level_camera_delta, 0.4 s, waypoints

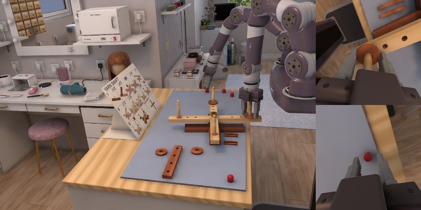R 261 640 1751, -22 97 11, 43 -1 90, 37. L 377 608 1224, 1 100 0, -70 1 71, 50. Base. Camera 703, -3 40 92, 100 8 0

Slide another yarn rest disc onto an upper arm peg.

R500500500500501500500 L500500500500501500511 B500500500
